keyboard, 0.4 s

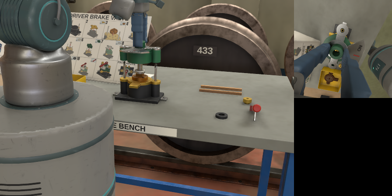R -28 197 1115, 0 100 0, -27 0 -96, 37. Camera 1251, 0 33 94, 100 -1 0

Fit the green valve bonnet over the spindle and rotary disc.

> f34 w1 x17
